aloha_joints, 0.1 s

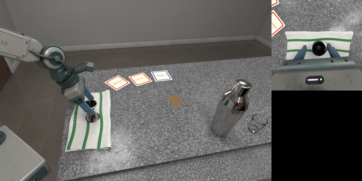R joints -79 4 -5 122 -19 34 42, 225 419 65, 28 29 -92, 72 -70 0, 72. Torso joints 570. Camera 618 110 518, -41 66 -63, 83 55 3
[-1.371, 0.072, -0.087, 2.133, -0.327, 0.593, 0.728, 0.66, 0.570]

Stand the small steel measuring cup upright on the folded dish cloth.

[-1.370, 0.069, -0.087, 2.132, -0.323, 0.596, 0.723, 0.66, 0.570]
